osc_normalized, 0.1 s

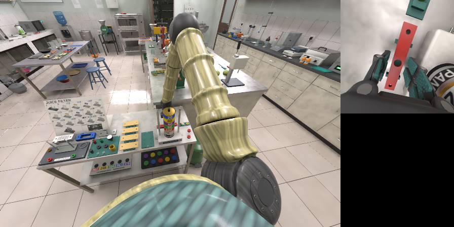R 634 -463 37, -1 0 -100, -87 50 1, 46. Base. Head -41 44. Camera 113 -55 803, 54 -47 -70, -65 -76 0

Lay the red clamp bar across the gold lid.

[0.000, 0.000, 0.000, 0.000, 0.000, 0.000, 0.18, 0.000, 0.000, 0.000, 0.000, 0.000]
